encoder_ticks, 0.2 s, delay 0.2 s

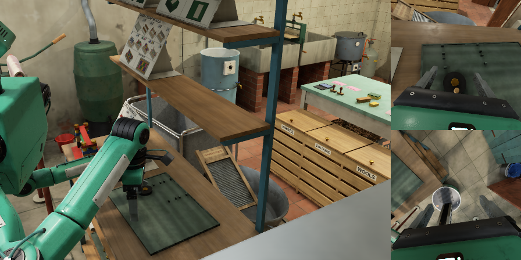R joints 72 53 -53 116 -90 115 -120, 507 -281 1346, 0 0 -100, 0 -100 0, 110. L joints -18 -3 29 110 25 -44 -23, 451 447 947, 76 15 -63, 21 -98 2, 86. Torso joints 904. Base. Camera 621 -1097 1957, 5 90 -44, 100 -5 0
2871,2648,1446,3366,1024,3358,679,110,1842,2017,2375,3303,2329,1543,1791,86,904,0,0,2048

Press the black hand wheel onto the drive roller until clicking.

2871,2648,1446,3366,1024,3357,679,110,1850,2003,2371,3291,2325,1561,1778,86,905,0,0,2048
